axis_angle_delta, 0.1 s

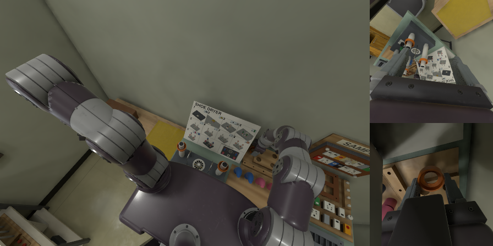R 532 -221 61, 2 -1 -100, 100 -5 2, 55. L 145 436 352, 25 -37 -90, 82 57 -1, 94. Base. Camera 4 33 985, 47 24 -85, 45 -89 0

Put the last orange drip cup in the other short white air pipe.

right position: -1.5 -2.4 3.5; rotation: 0.02 0.10 -1.00 7.5; gripper: 4.5
left position: 0.0 0.0 0.0
base: 0.0 0.0 0.0
